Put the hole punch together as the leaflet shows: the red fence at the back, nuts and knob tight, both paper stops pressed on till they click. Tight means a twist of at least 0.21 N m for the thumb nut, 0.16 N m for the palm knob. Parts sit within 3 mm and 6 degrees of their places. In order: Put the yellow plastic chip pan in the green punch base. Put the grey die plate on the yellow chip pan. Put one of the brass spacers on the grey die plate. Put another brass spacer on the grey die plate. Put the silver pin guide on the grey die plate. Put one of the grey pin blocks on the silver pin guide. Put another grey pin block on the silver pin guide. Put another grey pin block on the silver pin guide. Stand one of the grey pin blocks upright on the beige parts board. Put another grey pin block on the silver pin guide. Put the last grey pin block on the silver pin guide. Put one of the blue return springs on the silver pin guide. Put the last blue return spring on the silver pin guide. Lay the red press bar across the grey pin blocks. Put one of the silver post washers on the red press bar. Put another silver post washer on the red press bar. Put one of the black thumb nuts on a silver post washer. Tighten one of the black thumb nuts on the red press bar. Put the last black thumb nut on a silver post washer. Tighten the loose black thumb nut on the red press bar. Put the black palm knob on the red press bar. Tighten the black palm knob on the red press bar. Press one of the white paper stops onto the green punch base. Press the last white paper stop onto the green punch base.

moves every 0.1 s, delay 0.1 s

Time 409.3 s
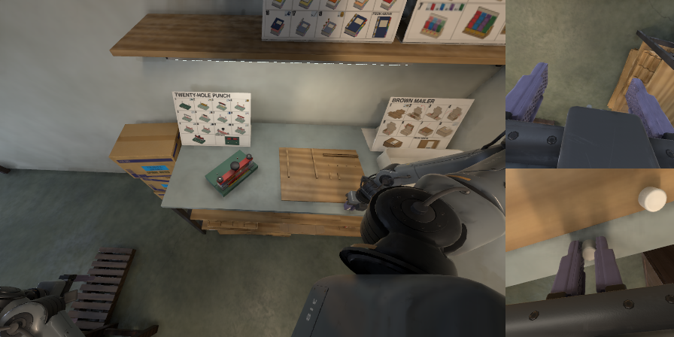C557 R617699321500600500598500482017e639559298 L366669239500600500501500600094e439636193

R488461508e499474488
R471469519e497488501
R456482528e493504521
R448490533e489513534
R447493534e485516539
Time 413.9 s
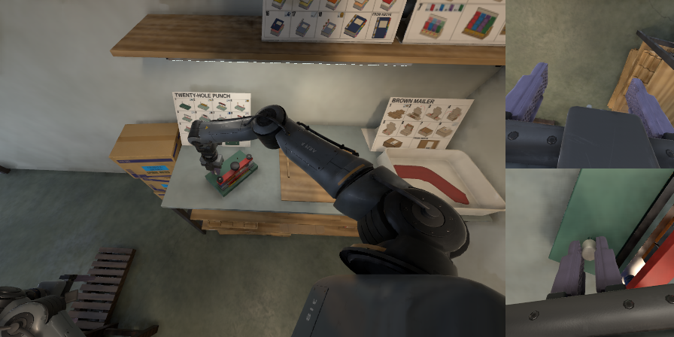C557 R454690365500600500598500482017e515587339 L366669239500600500501500600094e439636193

R500506500
R500505500
R500505500
R500505499
R500505499
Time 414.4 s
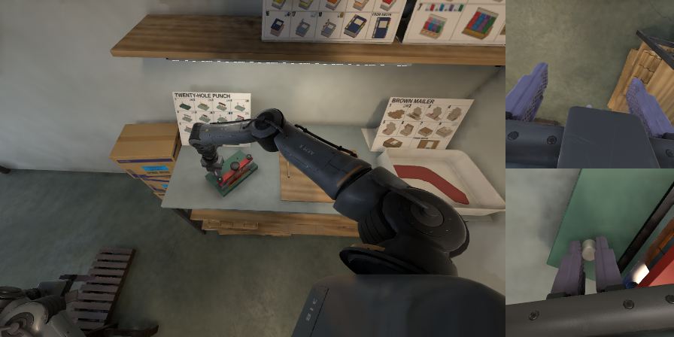C557 R454693365500600500598500482017e514589338 L366669239500600500501500600094e439636193

R500505500
hold
hold
R500501499
R500500499
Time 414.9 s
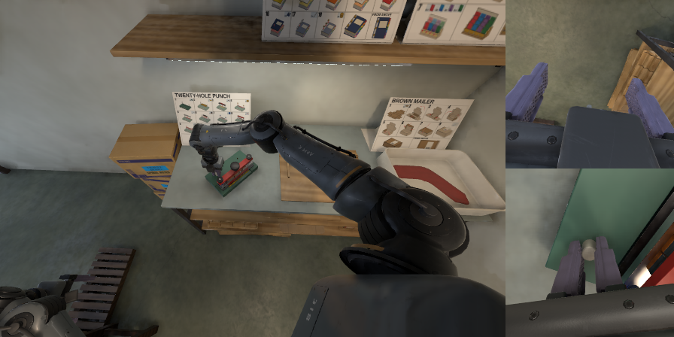C557 R454693366500600500598500482017e514589338 L366669239500600500501500600094e439636193

hold
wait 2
R499499499499500500514
R499499499499500500511
hold
hold
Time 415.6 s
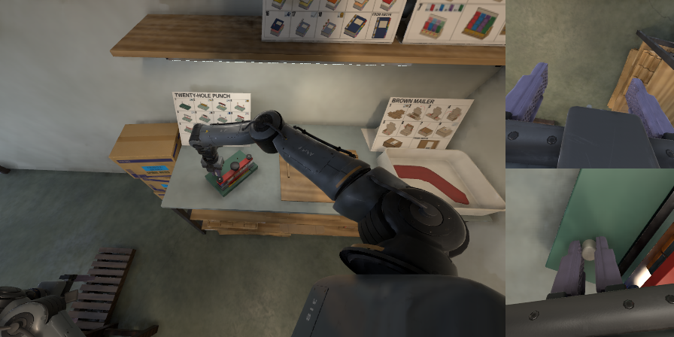C557 R454693366501600500598499482017e513589338 L366669239500600500501500600094e439636193

hold
hold
R501494501
R501483501
R500469501
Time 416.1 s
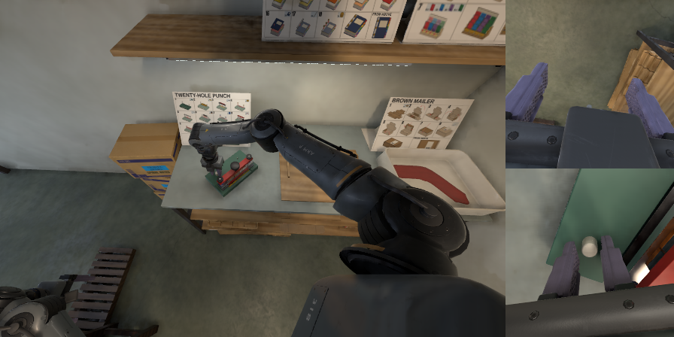C557 R454690365500600499598500482028e515587339 L366669239500600500501500600094e439636193

R500458500
R504455499500500500503
R511458498e522472513
R527469495e534476518
R547485491
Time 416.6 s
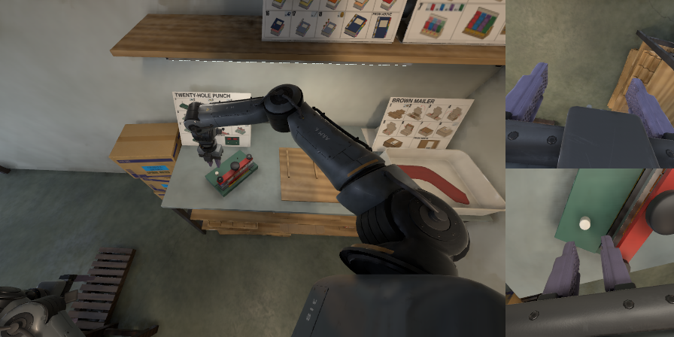C557 R460668364500600500598500482030e527573347 L366669239500600500501500600094e439636193

R560496489
R563500488
R562501487
R562501487
R563503488
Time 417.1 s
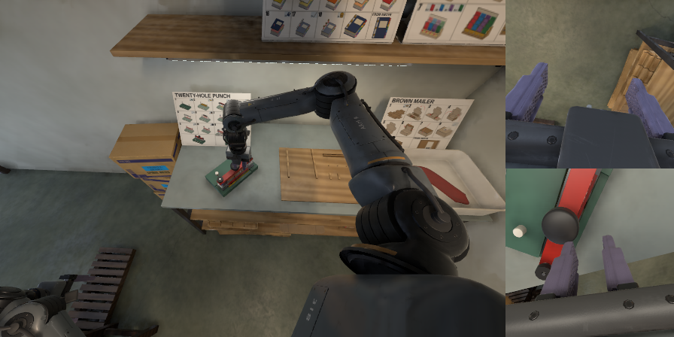C557 R494667357500600500598500482031e562572354 L366669239500600500501500600094e439636193

R563505488
R562507488
R562508488
R562508488
R562508488
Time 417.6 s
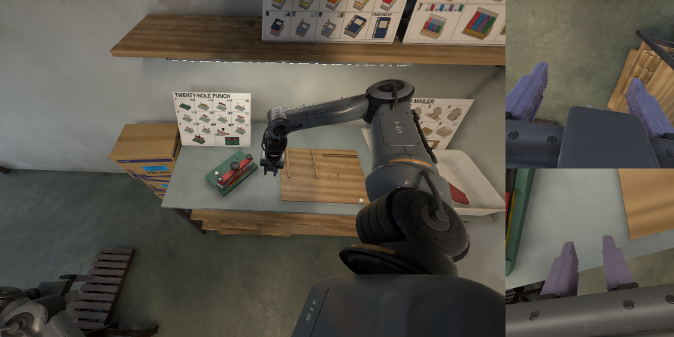C557 R528671351500600500598500482031e596574346 L366669239500600500501500600094e439636193

R562508488e558503466
R561508488e556504461
R561509488e553504456
R561509488e550501451
R562508488e545499447
